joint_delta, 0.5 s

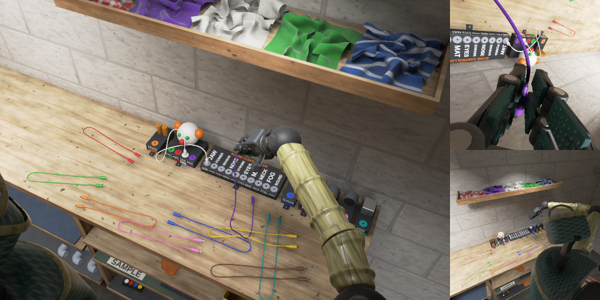R joints 141 67 44 110 -50 -44 35, 740 -308 1268, 40 60 -70, 2 75 66, 11. Torso joints 745. Camera -117 -545 2249, 63 22 -75, 33 -95 0

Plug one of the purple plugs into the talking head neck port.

R544582561502630494558489 T501
